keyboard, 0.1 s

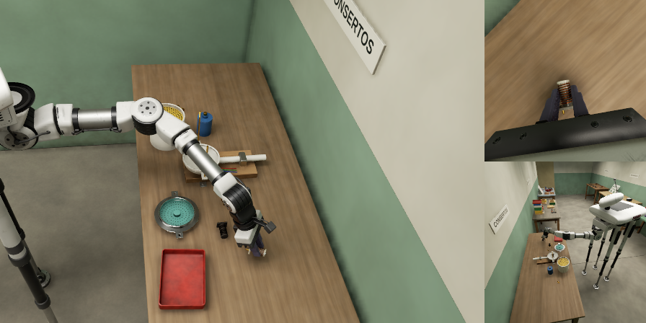R 196 1156 713, 40 90 -14, -33 1 -94, 22. Base. Camera 1200, 9 73 68, 99 -13 0

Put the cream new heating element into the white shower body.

> a16 r7 w13 e1 x22
